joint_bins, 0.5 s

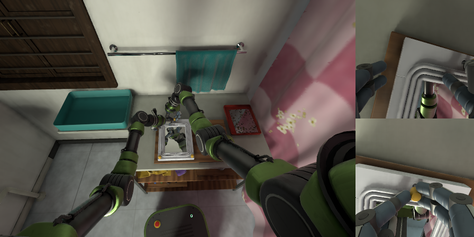R joints -6 39 48 36 -89 86, 674 -107 856, 1 -7 -100, 15 -99 7, 7, tips 0 -13 144, 12 10 146, -12 11 146. L joints -15 22 65 51 -64 85, 649 -24 829, 31 -20 -93, -2 -98 20, 80, tips 0 49 146, 12 -48 146, -12 -48 147. Torso joints 667. Base. Head -11 54. Camera 104 -14 1662, 57 -12 -81, -20 -98 0

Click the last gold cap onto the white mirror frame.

128 130 116 128 136 122 0 128 128 128 128 127 127 128 128 128 128 128 128 128 128 128 131 128 127 128 128 128 128 128 128 128 128 128 128 128 128 128
